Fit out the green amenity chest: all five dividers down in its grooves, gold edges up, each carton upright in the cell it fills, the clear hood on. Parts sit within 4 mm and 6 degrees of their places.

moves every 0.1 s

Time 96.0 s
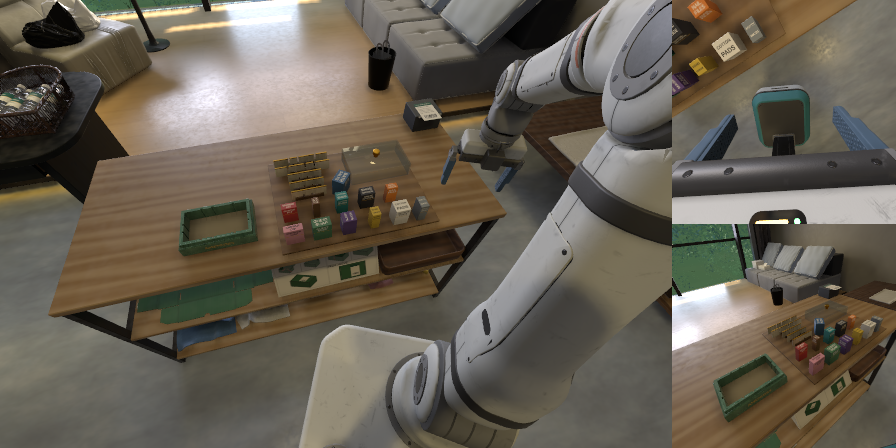C555 R577623366500600500598500480110e553518289

hold
B502500504
B508500516
B516500534
R499501502 B522501553
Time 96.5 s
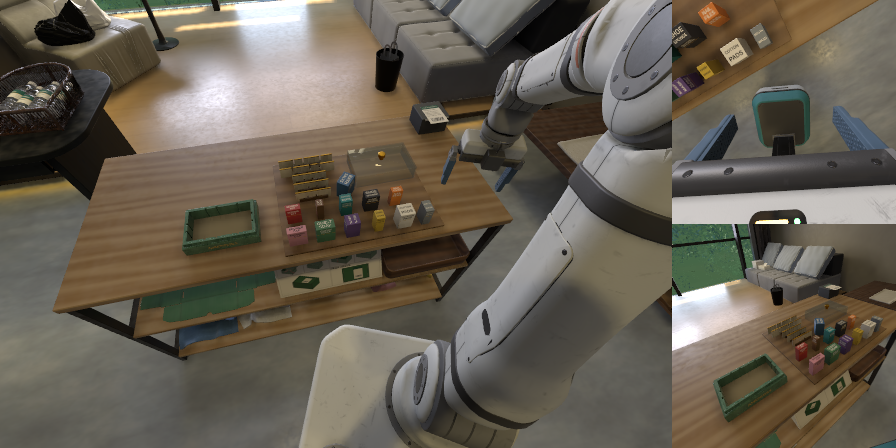C555 R577623366500600500598500480110e553518288

B528502570
R499500500 B533503583
R499500501 B536504592
R498501502 B536504595
B533506592
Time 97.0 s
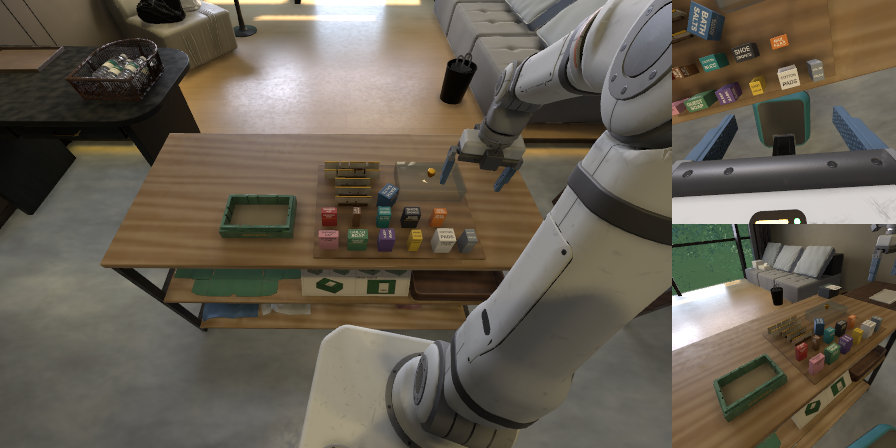C555 R577623367500600500598500480110e553518287

B530509579
B524510562
B516511541
R502499498 B508514512
R502499499
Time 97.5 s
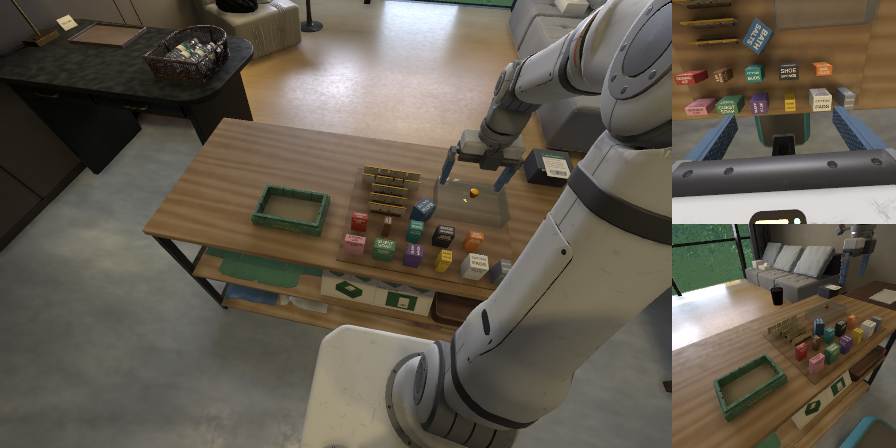C555 R577623366501600500598499480110e552518289

hold
hold
hold
hold
hold
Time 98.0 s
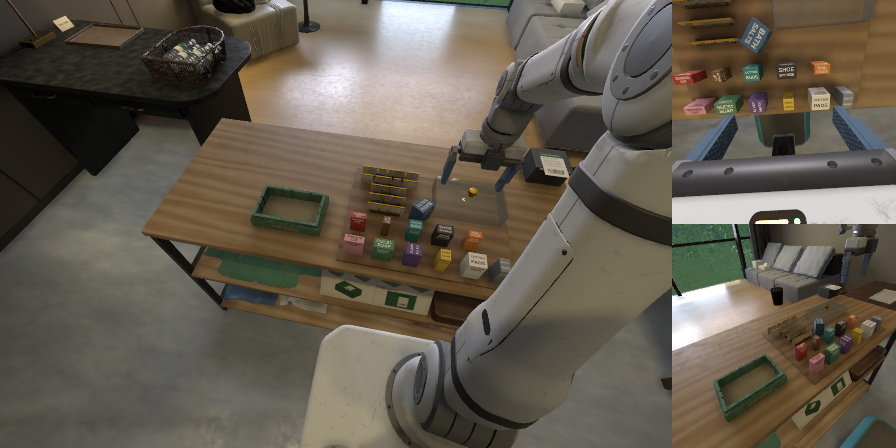C555 R577623366500600500598500480110e553518289

R498504509500494500460 B500500500
R495509519500488500460
R492515529500482500460
R490517534500478500460
R489519537500477500460
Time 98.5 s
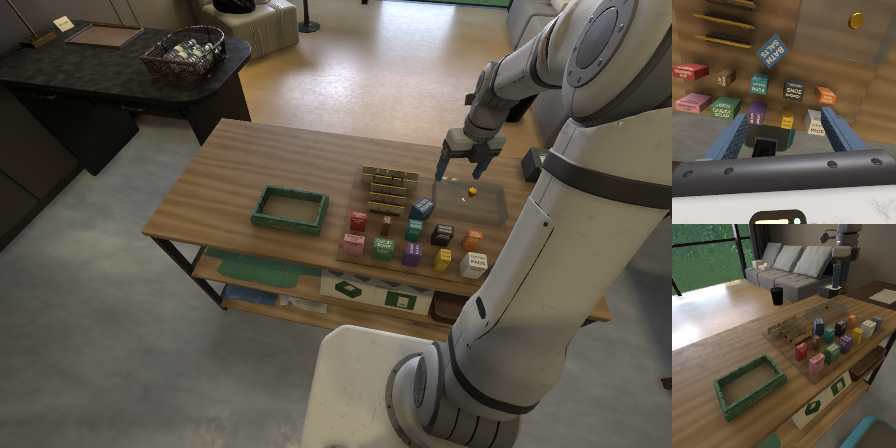C555 R574629380500600500600500510079e554522300

R490520538501477500460
R490520538501476500460
R490520537500476500460
R489521537500476500462
R490522537501476500500
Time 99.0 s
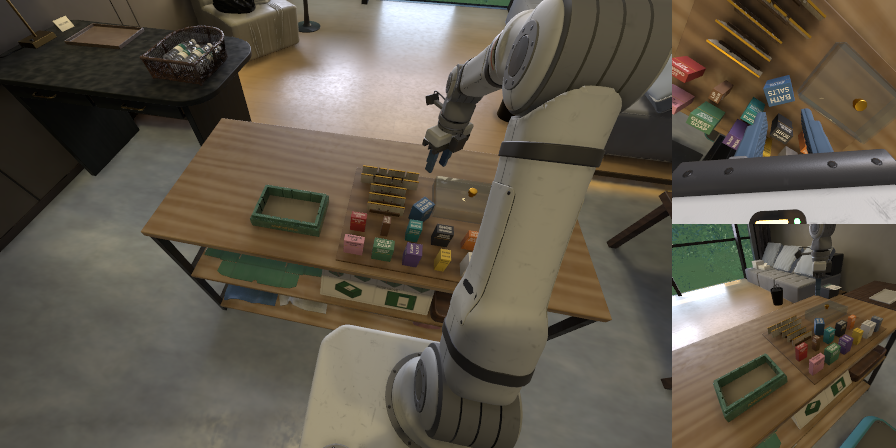C555 R568640398501600499587500549038e554533319

R490522537501476501500
R490523537501477501500
R489525538501477500500
R489526537501476500500
R490528537500476500500
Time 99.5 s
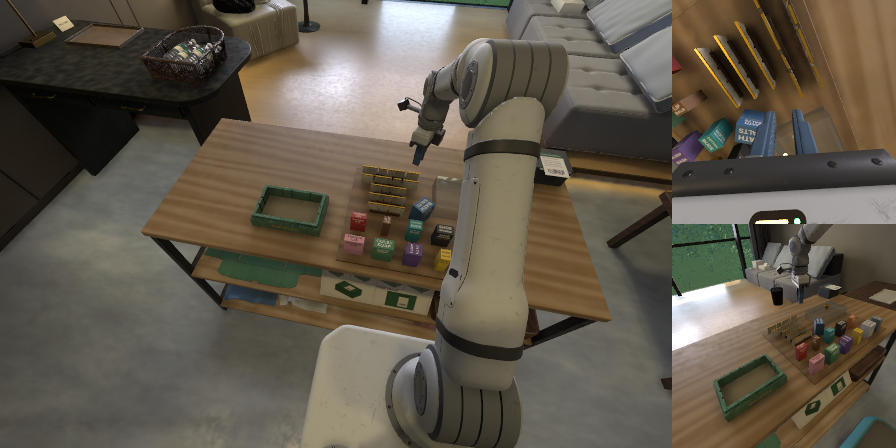C555 R562653419500600500557500582018e553549337

R490531537500477500500
R491536535501478500500
R492538530501481500500
R494534520501487500500
R497526511501493500500
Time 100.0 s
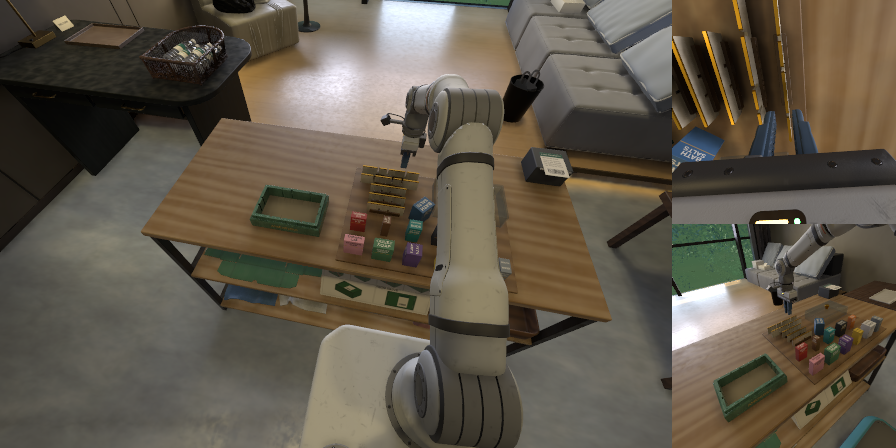C555 R558673435500600499523500597018e552572352

R499513504
hold
hold
hold
hold
R499506499
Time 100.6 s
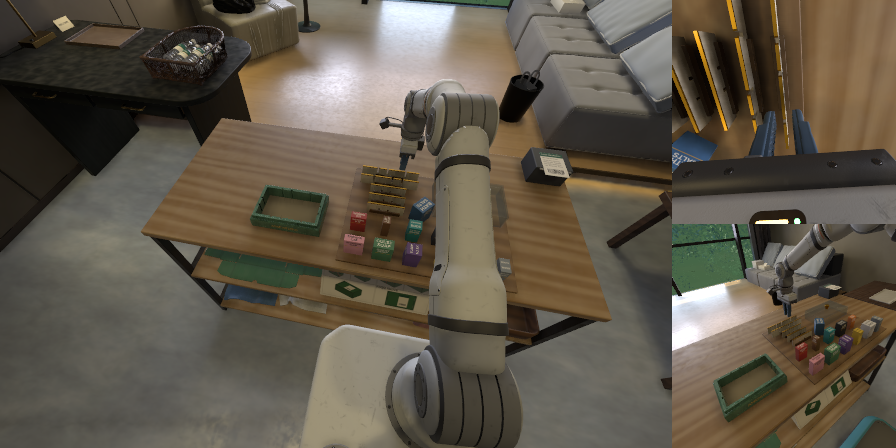C555 R557675436500600500522500598018e552574353

R498513499
R498518500500499500500
R499519500
R500516499
R500512499
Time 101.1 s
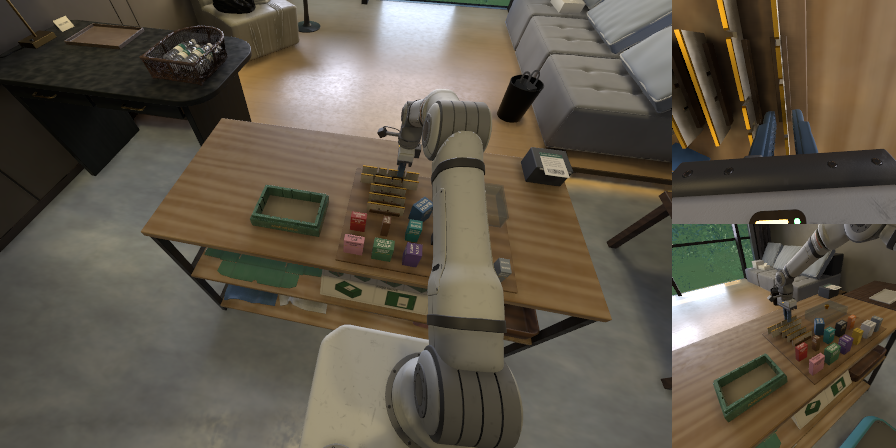C555 R557683436500600500521500598018e551579355

R500506500
hold
hold
R500499500500500500482
hold
hold
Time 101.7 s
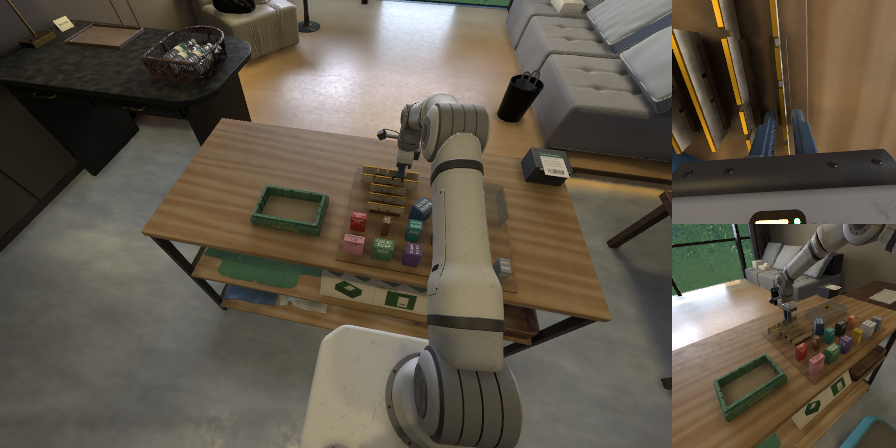C555 R557685436500600500521500598013e551580355

hold
hold
hold
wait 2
R500491500
R499480499
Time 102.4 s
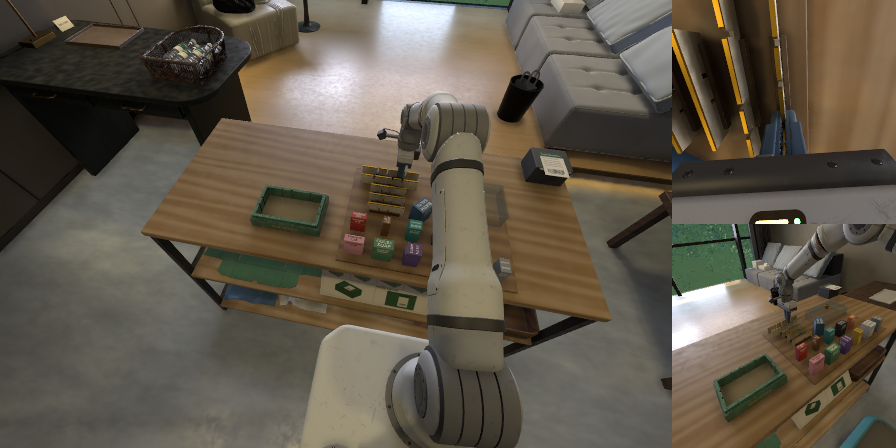C555 R557684436500600500521500598003e551579355

R493468497
R485463493
R473466488
R462473484
R456481481
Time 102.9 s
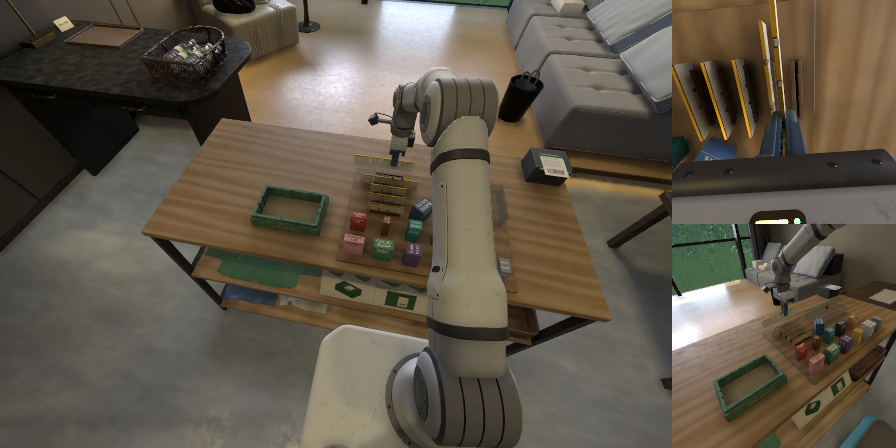C555 R546668432500600501521499598003e545565349

R454487480
R454492480
R453495480
R453497479
R453498480
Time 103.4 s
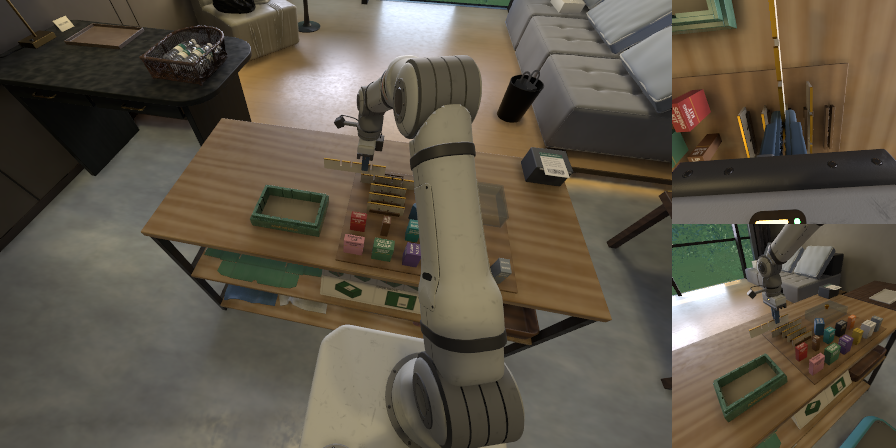C555 R520663421500600501521499598003e532555342

R453499480
R453500480
R453500479
R453500479
R453501480
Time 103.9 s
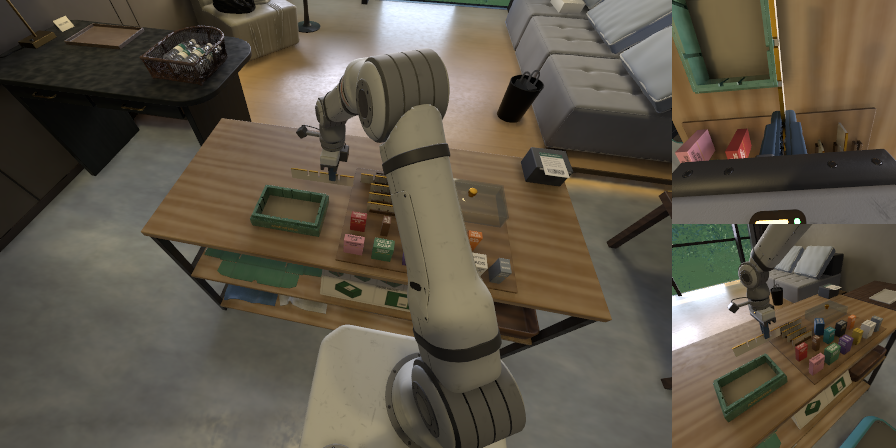C555 R497663410500600500521500598003e519552336

R453504480
R455510481
R460516482
R472520488
R485520493
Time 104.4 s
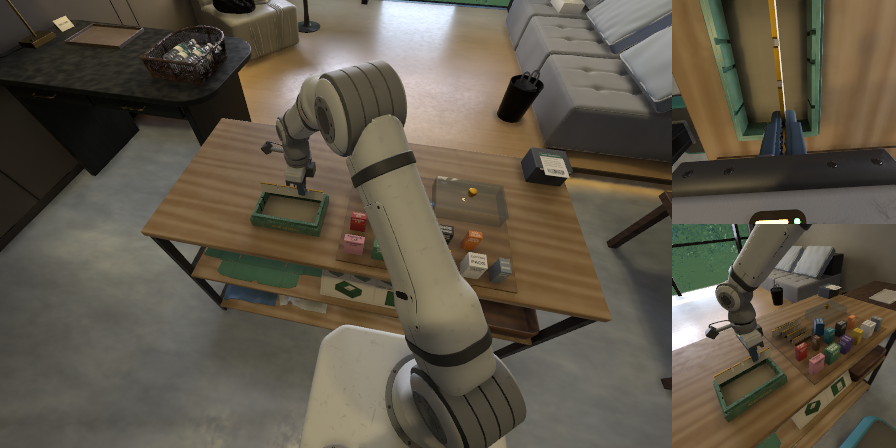C555 R473670400500600500521499598003e507555334

R495512498
R499504499
hold
hold
hold
R500502500500500501500
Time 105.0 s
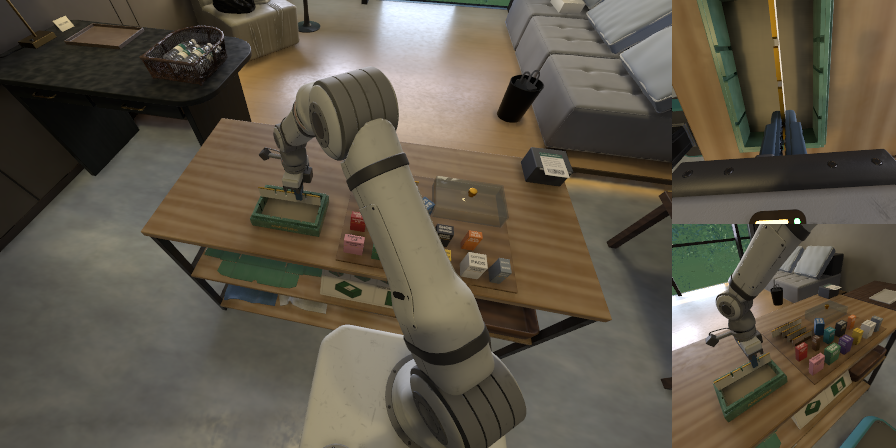C555 R471673399500600500521500598003e506556334

R500504499501500502500
R500505499
R500504500500500501500
hold
R501501500
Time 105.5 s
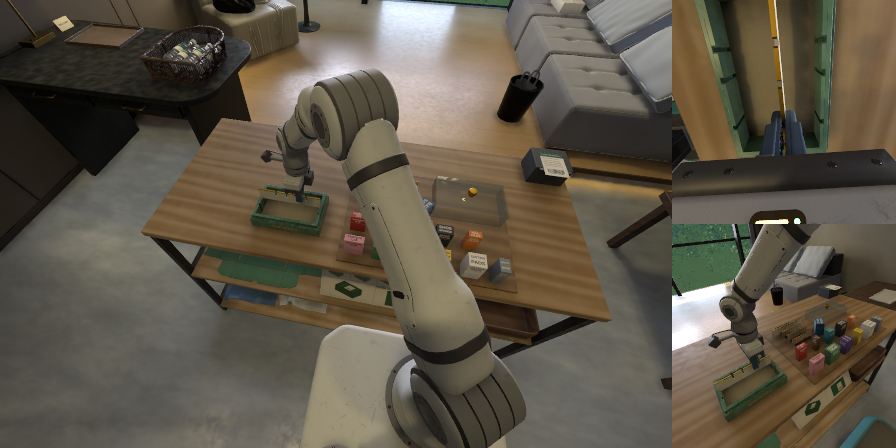C555 R471676399498600501521500598003e506557335

R501502499500500499500
R500504499
R500505500500500499500
R500505500500500499500
R500505500
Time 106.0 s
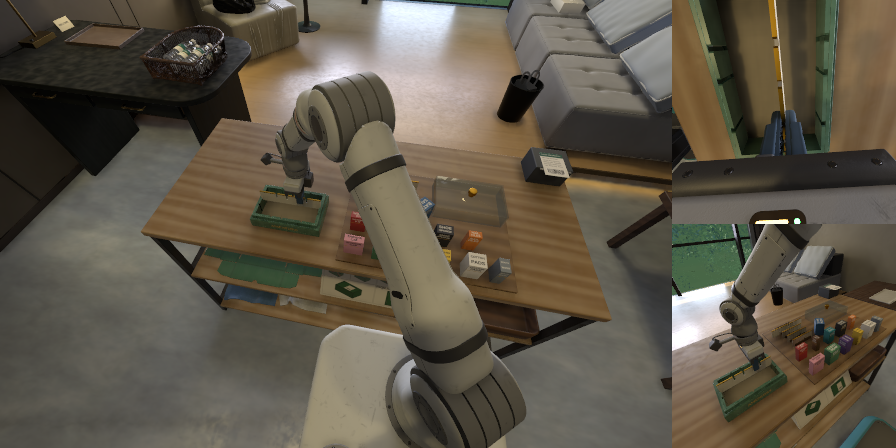C555 R471678399499600501521499598003e505559336

R500505500
R500504500
R500504500
R500505500
R500505500
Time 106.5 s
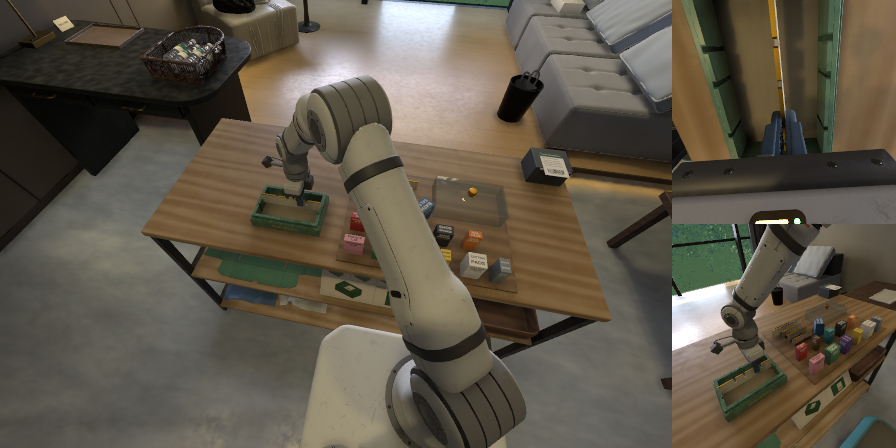C555 R471680399499600501521500598003e505560337

R500505500
R500505499
R500505499
R500504500
R500504500
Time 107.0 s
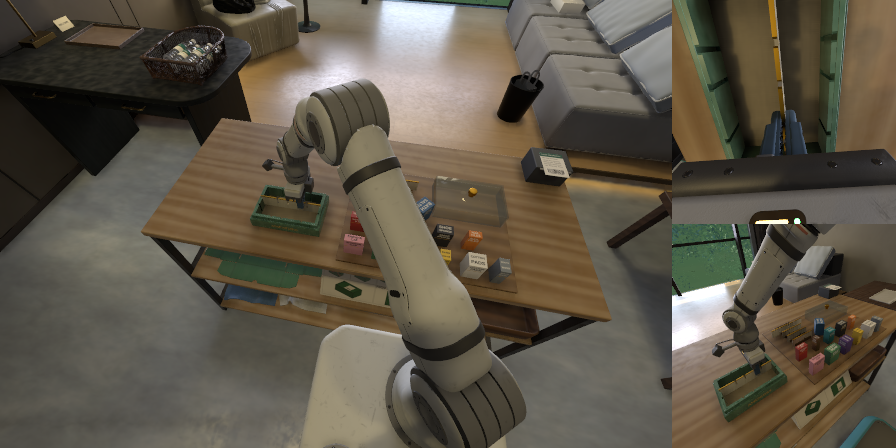C555 R471683399499600501521499598003e504562338

R500505500
R500505500
R500504500
hold
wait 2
R500500500500500500515
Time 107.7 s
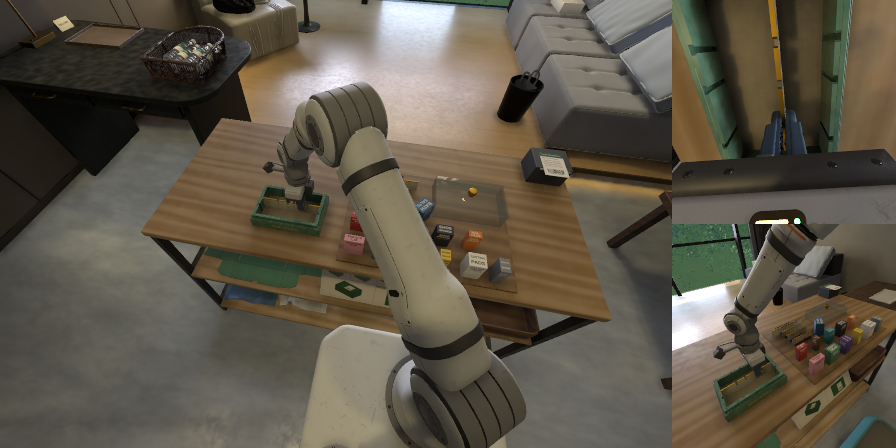C555 R471686399500600501521499598003e504563338

hold
hold
hold
hold
hold
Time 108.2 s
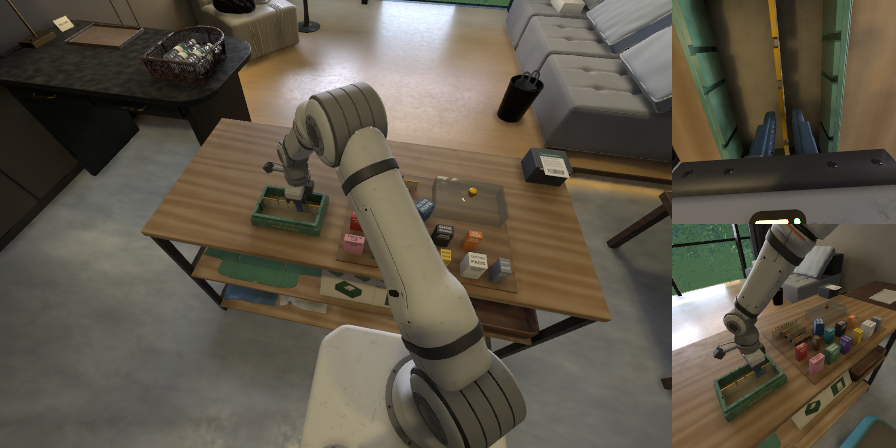C555 R471686399500600501521499598018e504563338

R500495500
R500485500
R501472500
R503459500
R513457504
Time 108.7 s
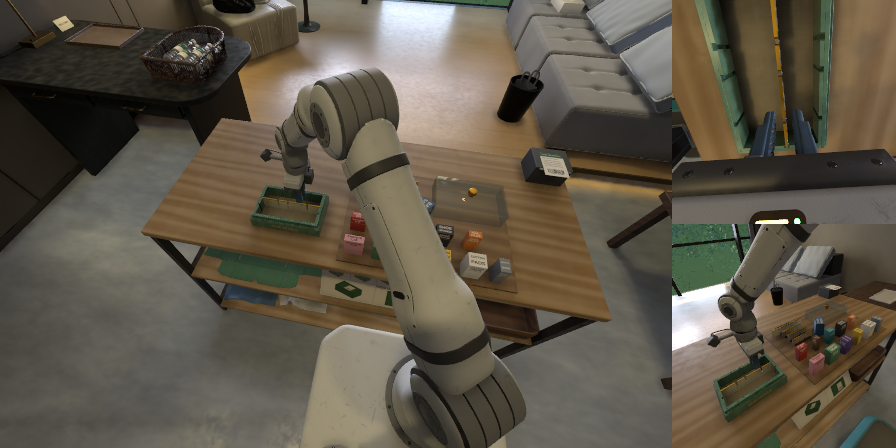C555 R472672399499600501521499598018e506557335

R527464509
R539474513
R545483515
R547490515
R549495515
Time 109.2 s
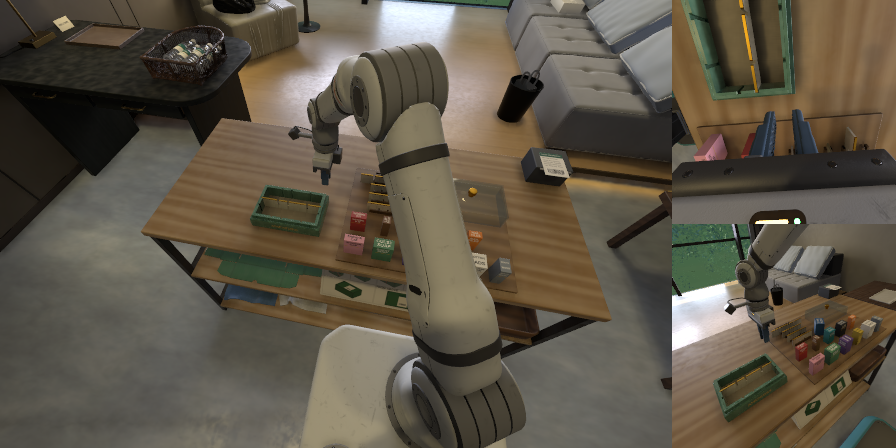C555 R495661407499600501521500598018e519549334

R549498516
R549499516
R549500516500500499500
R549500516
R549501516
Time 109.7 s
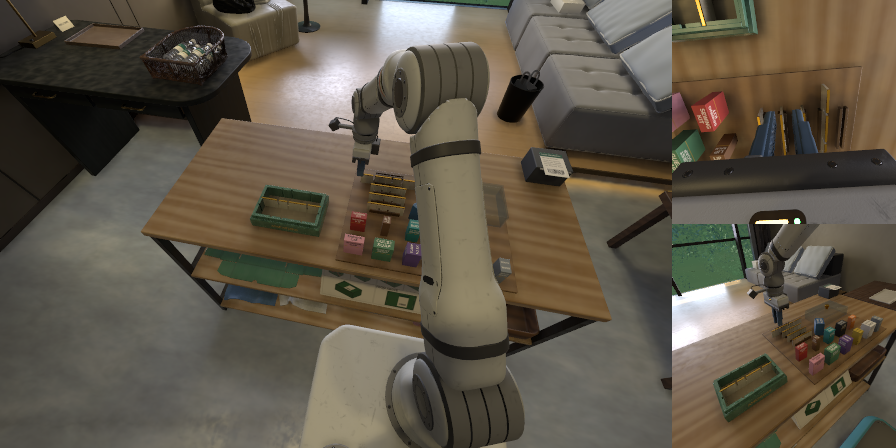C555 R519661415500600500521500598018e532550338

R549502515
R548505515
R548509515
R545515515
R541522514
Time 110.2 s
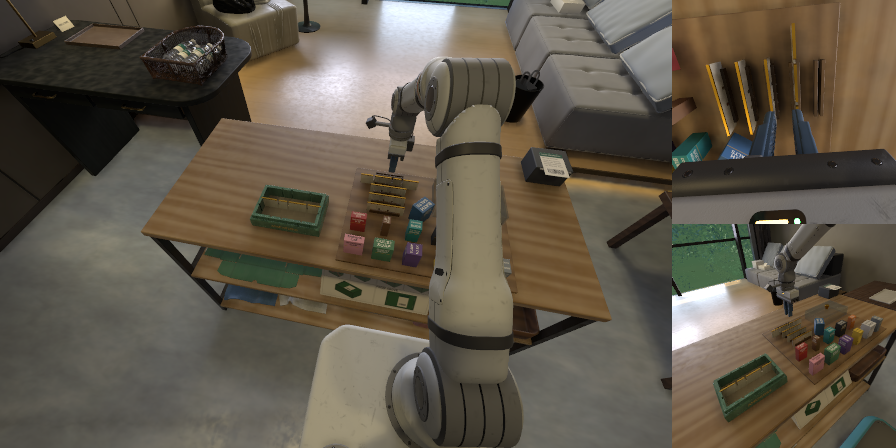C555 R545665423500600500521500598018e545557344

R532526510
R518526505
R507519502
hold
R500501500
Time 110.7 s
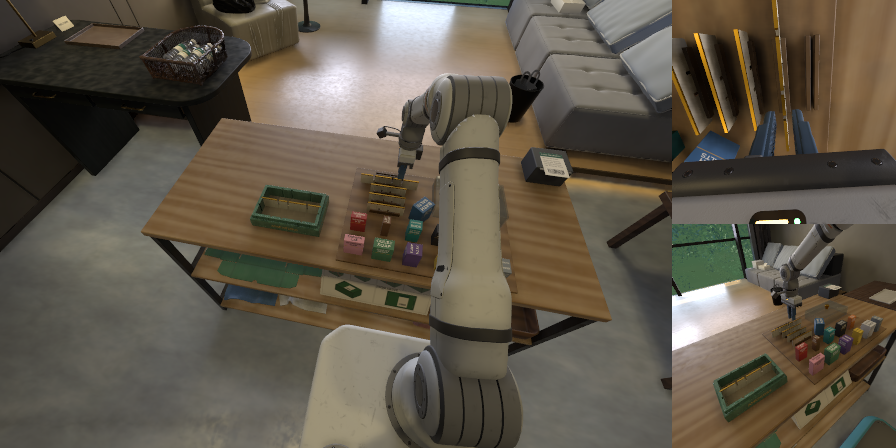C555 R555676426500600500521500598018e550565349

R500499499
hold
R500503500
R500509500
R500515500
